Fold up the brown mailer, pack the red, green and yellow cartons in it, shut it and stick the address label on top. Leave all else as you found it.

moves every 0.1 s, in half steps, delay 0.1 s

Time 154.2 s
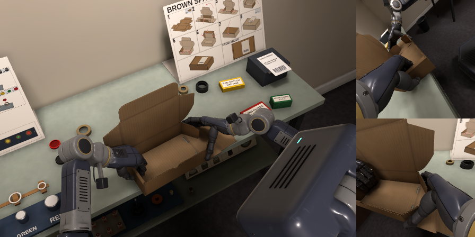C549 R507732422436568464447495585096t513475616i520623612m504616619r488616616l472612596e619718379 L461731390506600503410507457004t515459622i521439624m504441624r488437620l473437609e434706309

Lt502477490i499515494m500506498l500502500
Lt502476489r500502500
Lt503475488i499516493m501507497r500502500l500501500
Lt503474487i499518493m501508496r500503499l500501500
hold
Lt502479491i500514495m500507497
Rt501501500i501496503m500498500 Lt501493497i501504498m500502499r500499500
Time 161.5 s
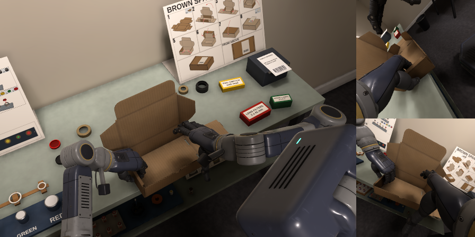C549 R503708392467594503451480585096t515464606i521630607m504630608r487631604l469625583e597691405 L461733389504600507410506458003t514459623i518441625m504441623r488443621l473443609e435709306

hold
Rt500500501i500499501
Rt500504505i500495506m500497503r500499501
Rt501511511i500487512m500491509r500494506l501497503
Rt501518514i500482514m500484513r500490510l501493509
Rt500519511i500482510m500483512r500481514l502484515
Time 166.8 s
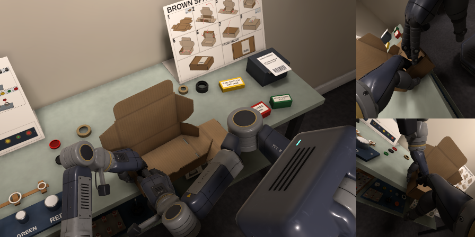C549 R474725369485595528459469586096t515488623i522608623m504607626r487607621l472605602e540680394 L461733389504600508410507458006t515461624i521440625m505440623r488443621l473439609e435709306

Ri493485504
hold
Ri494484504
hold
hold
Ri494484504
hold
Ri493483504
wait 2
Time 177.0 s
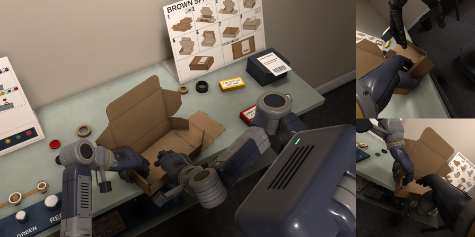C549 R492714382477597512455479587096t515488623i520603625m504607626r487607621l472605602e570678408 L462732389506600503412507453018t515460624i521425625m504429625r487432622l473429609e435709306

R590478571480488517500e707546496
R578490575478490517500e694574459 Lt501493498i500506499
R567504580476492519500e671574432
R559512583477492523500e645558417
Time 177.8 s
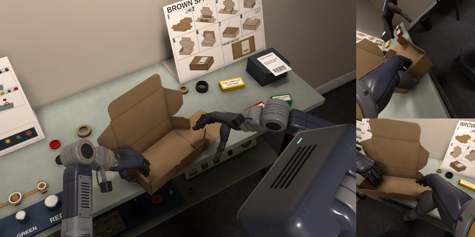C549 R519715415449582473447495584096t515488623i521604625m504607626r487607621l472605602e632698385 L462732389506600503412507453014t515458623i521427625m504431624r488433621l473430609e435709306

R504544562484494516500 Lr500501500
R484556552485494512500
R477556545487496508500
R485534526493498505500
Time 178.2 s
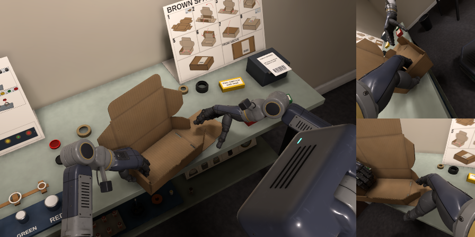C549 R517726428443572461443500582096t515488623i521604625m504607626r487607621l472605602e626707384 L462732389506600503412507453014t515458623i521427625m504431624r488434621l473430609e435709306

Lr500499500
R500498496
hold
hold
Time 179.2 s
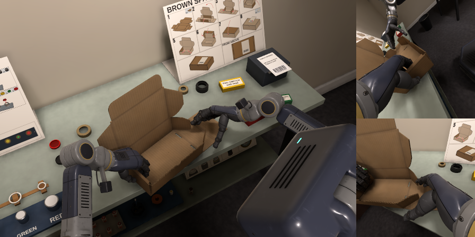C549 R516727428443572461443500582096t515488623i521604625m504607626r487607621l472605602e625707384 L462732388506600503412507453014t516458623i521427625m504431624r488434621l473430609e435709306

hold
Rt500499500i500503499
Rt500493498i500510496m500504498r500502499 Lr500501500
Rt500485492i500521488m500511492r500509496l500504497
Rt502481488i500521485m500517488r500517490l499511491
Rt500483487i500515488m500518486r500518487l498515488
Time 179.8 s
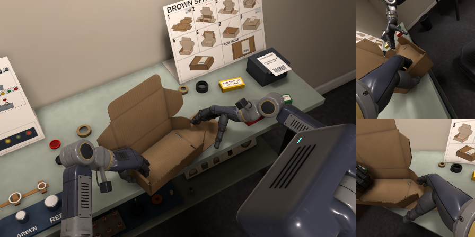C549 R516727428443572460443500582096t515477618i521618619m504614621r487612619l472606601e625707384 L462732389506600503412507453014t516458623i521427625m504431624r488434621l473430609e435709306

Rt500490491i500509491m500513490r501511491l497517485 Lr500499500
Rt498495495i500504495m500507494r500507493
Rt498499498r500505496l499506493
Rt497500499r500504497l500503496
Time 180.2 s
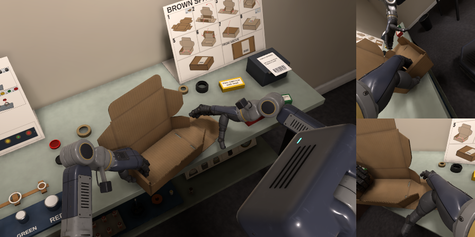C549 R516727429443572461443500582096t515464607i521630607m504630609r488628607l469623586e625707384 L462732389506600503412507453014t516458623i521427625m504431624r488433621l473430609e435709306

Ri504499502 Lr500501500
Ri504498502
Ri503499502 Lt500495498
Ri501501500
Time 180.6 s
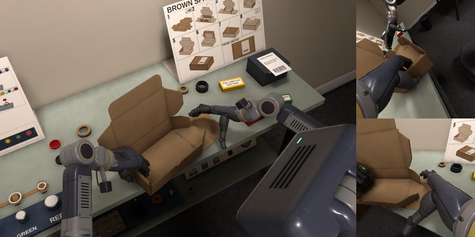C549 R516727429443572460443500582096t513464607i524629608m504630608r488631605l469625583e625707384 L462732389506600503412507453014t516458623i521427625m504431624r488433621l473430609e435709306

Lr500499500
Ri500502499
Ri500502499
Ri500502499
Ri500502499 Lr500501500
Ri500502498
Ri500502498
hold
Ri500501500 Lr500499500
R505500511500496500500
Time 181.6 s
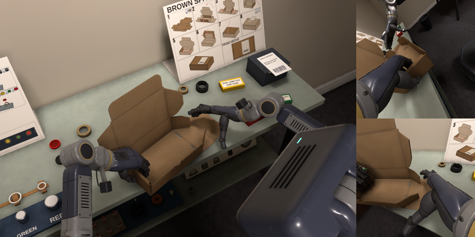C549 R516727429443572460443500582096t513464607i525634605m504630608r488631605l469625583e625707384 L462732389506600503412507453014t515458623i521427625m504431624r488434621l473430609e435709306

R510502535500492502500e486490518
R508508547499488504500i501502498
R496516547497484504500i501503498 Lr500501500
R482518533499486504500
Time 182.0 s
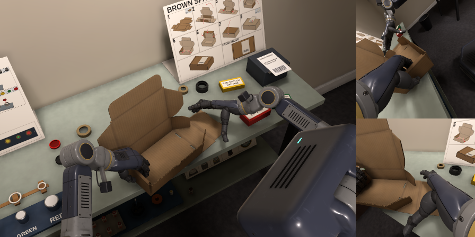C549 R518729436444570455437500578096t513464607i525636605m504630608r488631605l469625583e622706387 L462732389506600503412507453014t515458623i521427625m504431624r487433621l473430609e435709306

R473516511499490504500i500501499
R471512494i500502498
R471506481500498502500i500502498 Lr500499500
R472502473i500502498
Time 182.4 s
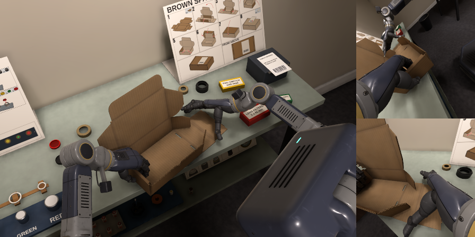C549 R512732438446568451432499573096t513464607i526638604m504630608r488631605l469625583e615708391 L462732389506600503412507453014t515458623i521427625m504431624r488434621l473430609e435709306

R472500471i500502498 Lm500502499
R472500471i500502498e495498505
R472502469e495496505 Lr500501500
R479500476
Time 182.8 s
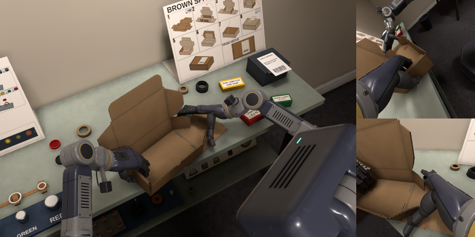C549 R505733432446568451432499573096t513464607i526641600m504630608r488631605l469625583e613708391 L462732389506600503412507453014t515458623i521427625m504431624r487433621l473430609e435709306

hold
hold
Lr500499500
hold
R499500492
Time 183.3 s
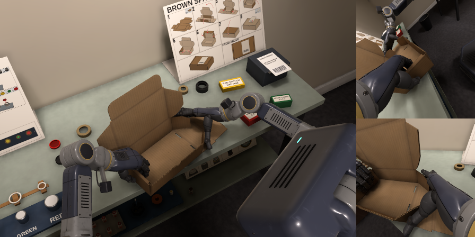C549 R504733430446568451432499573096t513464606i526641600m504630608r488631605l469625583e613709391 L462732389506600503412507453014t515458623i521427625m504431624r488433621l473430609e435709306

R496498482502502502500
R493498479 Lr500501500
R492498481 Lm500501500
R490498485i500501499 Li499505499
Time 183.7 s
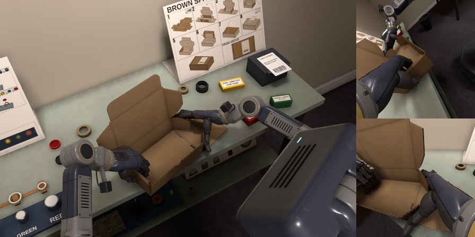C549 R502733427445568452433497574096t512464606i526641600m504630608r488631605l469625583e614710390 L462732388506600503412507453014t515458623i521428625m504431624r488433621l473430609e435709306

R490500487i500502498
Lr500499500
R497498494i501502498
Ri501501499
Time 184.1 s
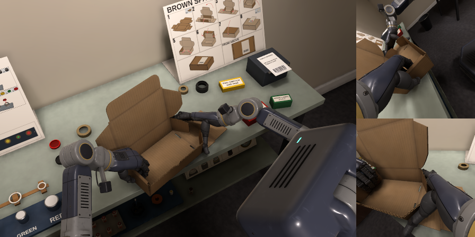C549 R501733426445568452433498574096t512464606i526643598m504630608r488631605l469625583e613710390 L461732388506600503412507452015t515460623i520428625m504432624r487433621l473430609e435709306

Ri501501499
Lr500501500
Rt504500500i495474519m500492507r500491507l502493508 Lm500500501
R498498498t504503502i495470522m500499500r500487510l503489512
R498498498t503505504l502491510
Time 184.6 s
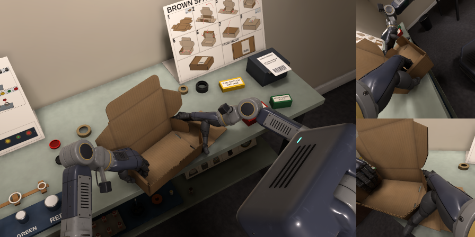C549 R501733426444568452433497574096t513464606i522629610m504626612r488624611l471619590e613710390 L461732388506600503412507453015t516460624i520429624m504432625r488434621l473430609e435709306

R498498496t500507506i501488508m500503497 Lt500492498
R496498497t501504503i500489506 Lt499491497
R496498499t502504503i500490505m500499501 Lt499490497
Rt503506504i500489505m500498502r500499501l500498501 Lm500501500r500501500
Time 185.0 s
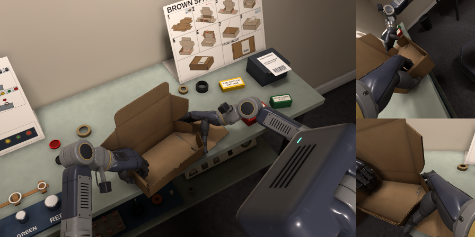C549 R501732427444568452433497574096t512466609i520620616m504629609r488618615l472615594e613710390 L461732388506600503412507453015t516461624i520430624m504432625r488434621l473430609e435709306

R498498496
Rt502507505i501490504m500498501r500498501
Rt502507505i501491504m500498501 Lt499489496
Rt503508505i501491504m500498501r500499501l500500501 Lr500499500
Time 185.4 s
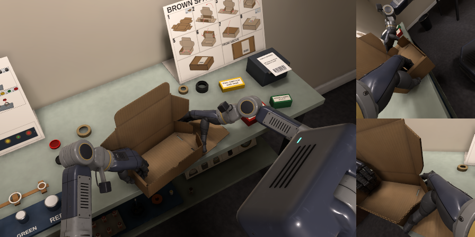C549 R501732427444568452433497574096t512470611i520615619m504626611r488616616l472613595e613709391 L461732388506600503412507452015t516461624i520430624m504433625r488435621l473430609e435709306

Rt503509505i501491504m500498501
Rt503511506i500489505m500497502r500498501l500498502 Lt499489496i501502500
Rt504512506i500486506m500495503r500496502l500496503
R497500492t504512506i500487505m500495504r500496503l500496503 Lt499488496r500501500
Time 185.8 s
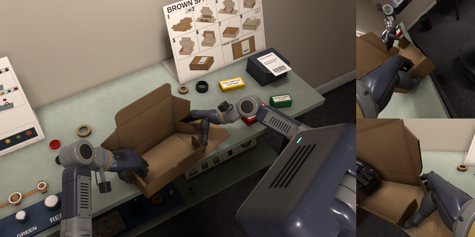C549 R501732427445568452433497574096t511476615i520610621m504623613r488615617l472612597e613709391 L461732388506600503412507452015t516462624i521430624m504433625r488434621l473430609e435709306

Rt504513505i501489504m500495503r500496503l500496503
Rt503511504i500499501m500494505r500503498l500504497 Lt500491497m500501499
Rt502504501i500505498r500496501l500499501 Lt501494498i500502500m500502499
Rt501496499i500506498m500499502r500505497l500503498 Lm500503499r500501500
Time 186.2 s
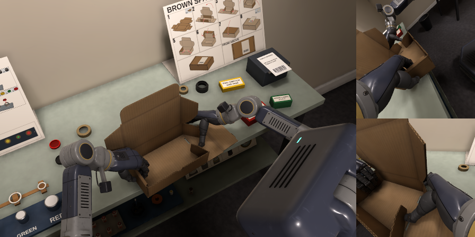C549 R500732427445568452432498574096t514490621i520602625m504616619r488613618l472611598e613709391 L462732388506600503412507453010t514456623i521431625m504433624r488434621l473430609e435709306

Rt501486495i501513494m500499502r500502499l500500499
Rt502484494i501515493m500504499r500508495l500505496 Li499502499
Rt500487493
Rt498492495m500503498l500504497 Li500501500r500502499
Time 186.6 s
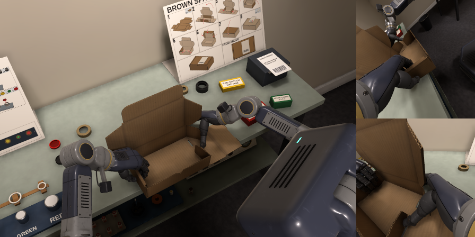C549 R500732427445568452432498574096t515475617i521616619m504617619r488617615l472612597e613709391 L462732389506600503412507453008t514456623i521432624m504433624r487434622l473430609e435709306

Rt500496496l500503497
Rt501499498 Lt502495498
Rt502501500 Li500502500r500501500
Rt502502501 Lt502493498i500503499
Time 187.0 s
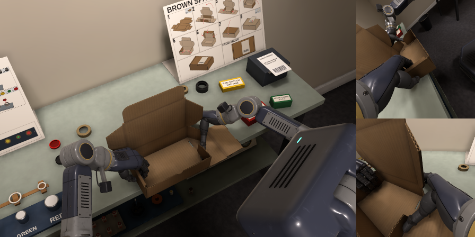C549 R500732427445568452433498574096t514470612i521619617m504619618r488619614l473614595e613709391 L462732388506600503412507453008t514456623i521433625m504434624r487434621l473430609e435709306

Rt502502501 Lt503483493i499508498m500505498r500503499l500501500
Rt503502501 L500500498t505473486i499514496m500508497r500505499l500502500
Rt502501500 L498500496m500508497
Rt502500499 Li500514496m500509497r501505499l500502500
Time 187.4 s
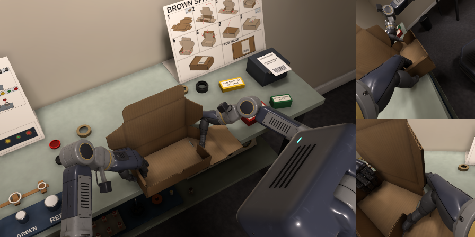C549 R500732427445568452433498574096t516472613i521619617m504619618r488619614l473614595e613709391 L461732388506600503412507453004t515453622i520434624m504434624r487435621l473431609e435709306

Rt501498499 L500498496i500514495r501506498l500502500
Rt500497498
Rt500496498 L500498498t504475487l500502500
Rt499496498 L500500498
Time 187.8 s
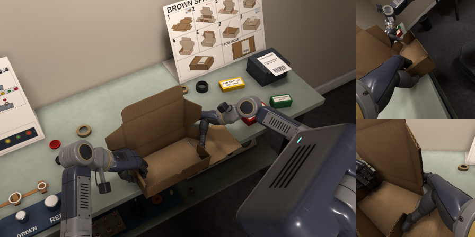C549 R500732427445568452433498574096t516469610i521619617m504619618r488619614l473614595e613709391 L461732388506600503412507453003t515454622i521435624m504435624r488436621l473433609e435709306

Rt500496498 L500502498
Rt500497498 L500502498
Rt500497498l499502498 L500502498
Rt499498499 L502504498m500509497l500501500
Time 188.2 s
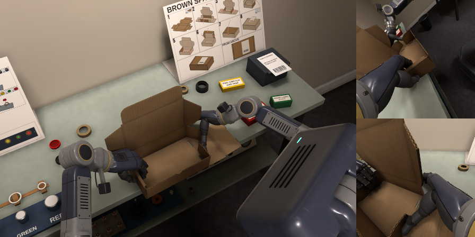C549 R500732427445568452433498574096t515465608i521619617m504619618r488619614l473614595e613709391 L461732388506600503412507453003t515453622i521435624m504435624r488436621l473434609e435709305

Rt499499500
Rt499500500
Rt497500500l499503497
hold
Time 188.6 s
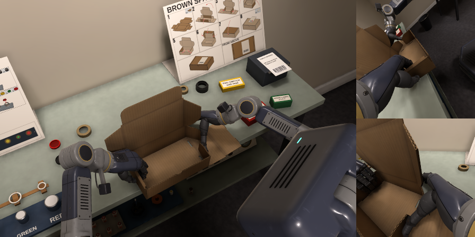C549 R500732427445568452433498574096t513464608i521619617m504619618r488619614l473613596e613709391 L461733388506600503412507453003t515454622i521435624m504435624r488436621l473435609e435709305

Rt499500500
Rt500499499
Rt502500500
Rt502499499
Rt501500499
Rt501499499
Rt501500499
Rt498500499
Rt501501499
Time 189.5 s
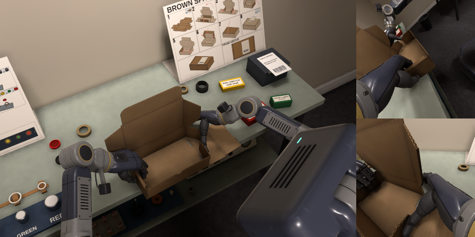C549 R500732427445568452433498574096t512463606i521619617m504619618r488619614l473613596e613709391 L461733388506600503412507453003t515453622i521435624m504435624r488436621l473435609e435709305

Rt498501499 Lt505476487i499515495l500501500
Rt502507506
Rt503509507
Rt504508507
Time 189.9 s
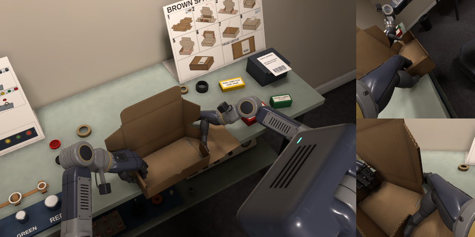C549 R500732427445568452433498574096t511464606i521619617m504619618r488619614l473613596e613709391 L461733388506600503412507453003t515454622i520435624m504436624r488436621l473435609e435709305

R511498509t503504503i500492504m500491505r500492505l499491507
R532494526t501507505m500488507r500489507
R549490538t502510507i500493504m500489507r500489507e516492498
R557488539t501511507i500496503m500496503r500496503e520490498
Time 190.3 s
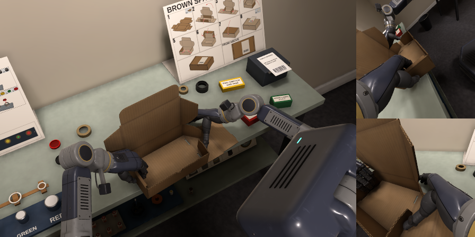C549 R504732429445568452433498574096t514474614i521613620m504612622r488613618l472606601e613709390 L461733388506600503412507453003t515454622i520435624m504436624r488437621l473436609e435709305

R567482532502502500500t500510505i500496502m500498501r500497501e527490493
R577474523504504498500i500496502 Lt504476488
R577470490509508493500t500504501i500493503m500497501
R561470442515514488500t500498499i500498501m500499500
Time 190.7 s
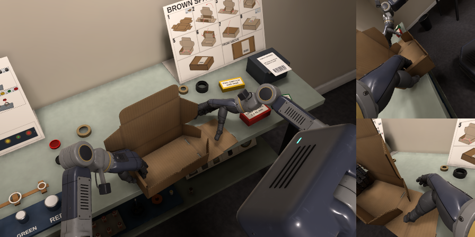C549 R521727437444570455435497576096t515487622i521607623m504607625r488607621l472604602e624707386 L461733388506600503412507453003t515454623i520435624m504436624r488437621l473436609e435709305

R549470409520518483500t500502501m500499500e579484438
R544470398524520483500t501513503i499495501m500497500e574478434
R542470398524520483500t501502501i500502499m500501500e562482434 Lt503476488i500516495m501509497
R540470398522520483500t500497500i500505499e549488437
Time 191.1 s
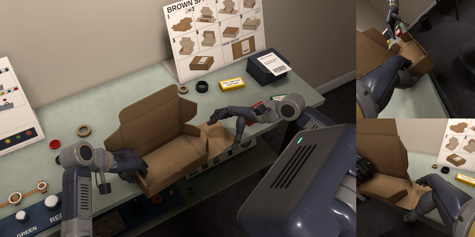C549 R532721418448582475446491583093t515493624i521599626m504604625r488607621l472604602e641704370 L461733388506600503412507453003t515453623i520435624m504436624r488437621l473436609e435709305

R521476397520518481500t500494499
R489484399520514479500
R462492410516508482500 Lt503475487i500517494m500509496l500501500
R447496428512504484500 L498502500
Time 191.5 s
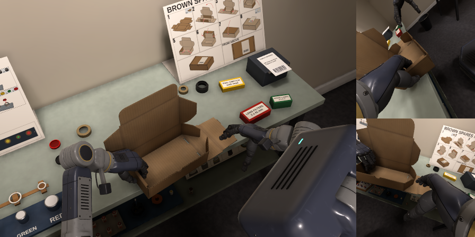C549 R534717397458591496455484588096t515488623i521605624m504606625r488607621l472604602e639705371 L461732388506600503412507453003t516453623i520435624m505436624r488437621l473436609e435709305

R442500437510502485500
R440502441508500485500e357496617
R440502441508500487500e341490597
R440502441510502487500e326488574
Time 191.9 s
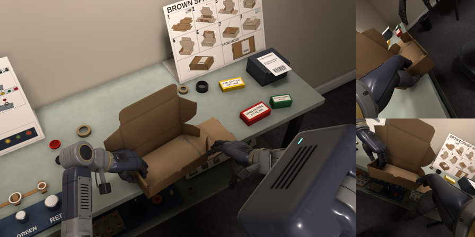C549 R524717385467594502455482587096t515488623i521606624m504606625r488607621l472604602e618705391 L461733388506600503412507453003t516453623i520435624m504436624r488438620l473437609e435709306

R442502439510502487500e321472553
R440504439508502487500e325448536
R438506439508500485500e332406525
R436510440508500487500e342374508
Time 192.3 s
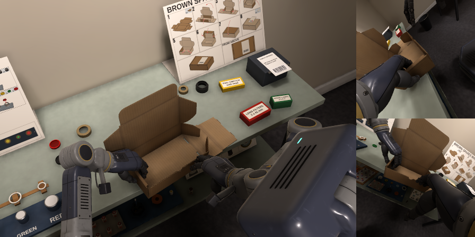C549 R509718371478597511455480587096t515488623i521606624m504606625r488607621l472604602e570692404 L461733388506600503412507453003t516453623i520435624m504436624r488438620l473437609e435709306

R433520450509500489500e369390484
R431530460505500489500e400420470
R432536468503500492500e419444464
R436536476503500494500e435462464
